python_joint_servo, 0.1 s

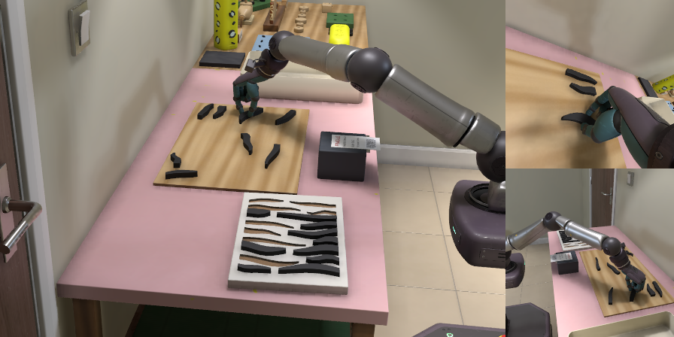R joints 10 62 -58 53 63 50 -25, 685 -375 27, 0 0 -100, 84 -55 0, 7, tips 15 30 124, 16 61 125, 7 44 72, -10 41 64, -21 39 57. Torso joints 468. Base. Camera 428 1575 774, 11 -90 -42, -99 -13 2
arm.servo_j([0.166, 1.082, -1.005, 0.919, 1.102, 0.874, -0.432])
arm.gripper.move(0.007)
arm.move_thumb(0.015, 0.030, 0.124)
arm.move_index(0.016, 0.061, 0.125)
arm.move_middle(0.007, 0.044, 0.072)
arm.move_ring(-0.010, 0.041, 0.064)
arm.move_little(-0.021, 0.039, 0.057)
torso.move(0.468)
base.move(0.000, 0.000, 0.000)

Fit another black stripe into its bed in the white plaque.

arm.servo_j([0.167, 1.077, -1.009, 0.913, 1.098, 0.882, -0.427])
arm.gripper.move(0.000)
arm.move_thumb(0.016, 0.039, 0.122)
arm.move_index(0.017, 0.052, 0.123)
arm.move_middle(0.007, 0.044, 0.069)
arm.move_ring(-0.010, 0.041, 0.061)
arm.move_little(-0.020, 0.039, 0.056)
